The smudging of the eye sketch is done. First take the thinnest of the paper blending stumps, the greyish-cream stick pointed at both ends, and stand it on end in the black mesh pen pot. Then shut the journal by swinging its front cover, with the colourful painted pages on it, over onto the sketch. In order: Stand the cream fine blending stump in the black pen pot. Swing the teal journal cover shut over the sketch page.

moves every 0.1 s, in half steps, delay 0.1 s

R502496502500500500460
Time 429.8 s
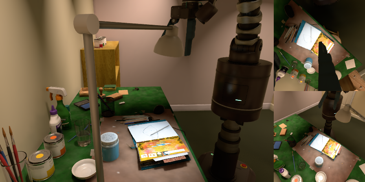C520 R548533448501600501581500441116e589432484

R498506504498506500460
R495524509496514500460
R489542513496522500460
R486556520494530501460
R482566522492536501460
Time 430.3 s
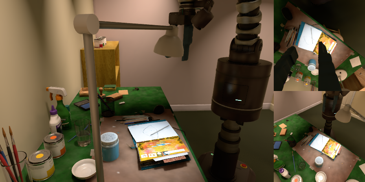C520 R546540450501600498572498431058e586434485

R480566522492538501460
R480566518492536501470
R480566518492536503500
R479562514492536503500
R479562510492538501500
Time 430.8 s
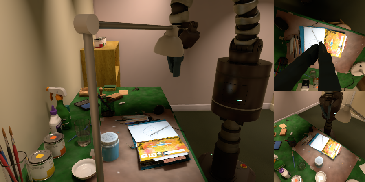C520 R539559455499600492544493411000e578443490

R479562508492538501500
R474558505492538503500
R474556501492536503500
R476554496492536503500
R473554493492538503500
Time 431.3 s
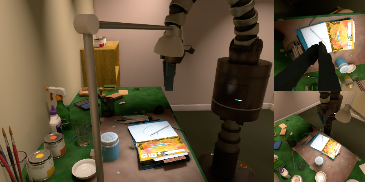C520 R533577456496599486510487401000e570454491

R473552491492538503500
R471550487492536503500
R470548483492536503500
R468546479492538503500
R468544477490538503500
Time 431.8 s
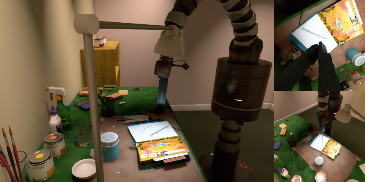C520 R524592453490598482475481405000e562466487

R469542473492536503500
R465540469492536503500
R464538465492538503500
R466542465492538503500
R466544465492534505500
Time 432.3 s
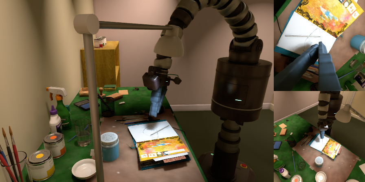C520 R514605445484597481444475421000e557479479

R469552469492532503500
R478552478492524503500
R491544489496512504500
R500528496
R502510498498500502500
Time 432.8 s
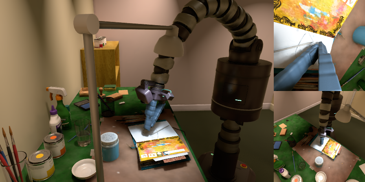C520 R508619439479596481429472436000e554493471

hold
hold
hold
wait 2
R504492500
hold
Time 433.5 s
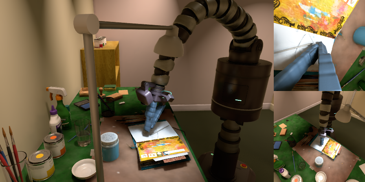C520 R508620439478596480429471436000e553494471

hold
hold
hold
R504500502
R506506501500502500500
R506508501
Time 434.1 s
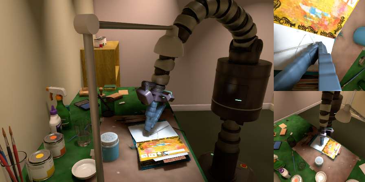C520 R508620439478596481429471436000e554494471

R506508503
R504506504
R504506502
R506506501500502500500
R506508501
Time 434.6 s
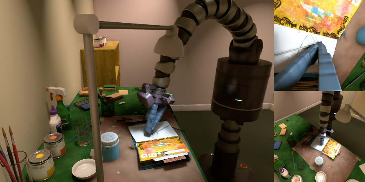C520 R509623440478596481428471437000e553496471

R506508501
R506506503
R504504502
R504504502
R504502500
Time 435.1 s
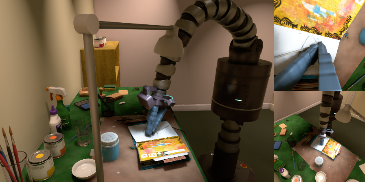C520 R510625440478596481428471437000e553498470

R504502500
hold
R502502502
R502502502
R502502500
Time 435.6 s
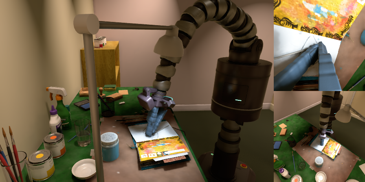C520 R510627440478596481428471437000e553499470

R502496500
hold
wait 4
R511496507
R517494512
R520494516
